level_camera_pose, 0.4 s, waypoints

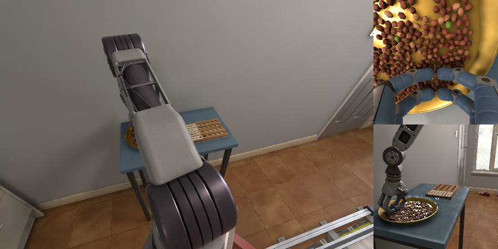R -285 692 754, 1 98 20, -100 0 8, 4, tips 18 -10 130, 18 10 131, -18 10 131, -18 -10 131. Head -69 42. Camera 707, 0 66 75, 100 0 0
R429673439501598520400500508004t500500500i500500500m500500500r500500500 E500500

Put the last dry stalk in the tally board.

R429676438501598520400499508003
